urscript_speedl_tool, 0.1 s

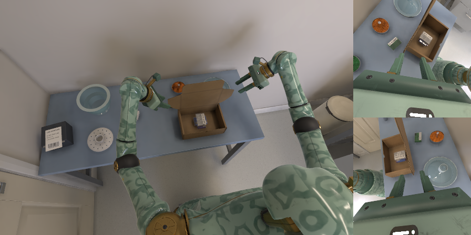R 312 736 540, -66 74 -9, -14 0 99, 40. L -50 730 446, 54 81 22, 48 -8 -87, 42. Base. Camera 945, 1 89 45, 100 -1 0

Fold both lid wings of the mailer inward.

speedl(in_tool([0.000, 0.000, 0.000, 0.00, 0.00, 0.00]), a=5) # right
rq_move(162) # right
speedl(in_tool([-0.016, -0.072, 0.003, -0.30, 0.18, 0.57]), a=5) # left
rq_move(162) # left
set_base([0.000, 0.000, 0.00])
